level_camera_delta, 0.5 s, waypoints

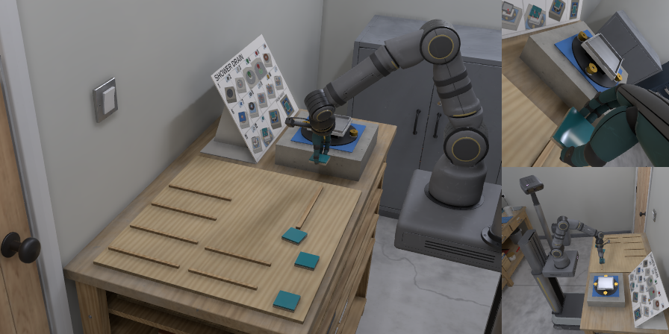R 204 831 1497, -2 100 -6, 37 6 93, 44, tips 12 10 104, 18 66 105, 4 67 105. Base. Camera 947, 1 50 86, 100 -2 0

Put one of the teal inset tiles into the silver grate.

R517463661495500503485t500507499i500495499m500497500 B500500500
